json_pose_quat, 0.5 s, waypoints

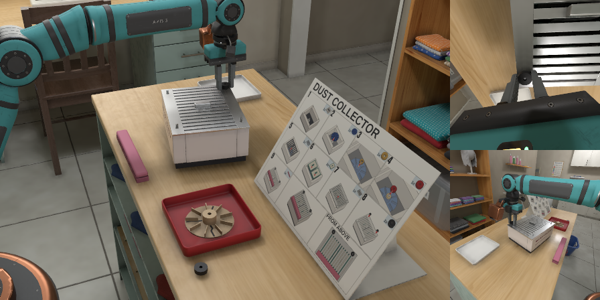R 832 -277 130, 0 0 -100, -93 38 0, 27. Camera -144 -1240 775, 60 59 -54, 70 -71 1
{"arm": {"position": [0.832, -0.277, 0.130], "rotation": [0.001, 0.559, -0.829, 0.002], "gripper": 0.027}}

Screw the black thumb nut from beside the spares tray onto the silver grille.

{"arm": {"position": [0.832, -0.277, 0.129], "rotation": [0.002, -0.066, -0.998, 0.000], "gripper": 0.000}}
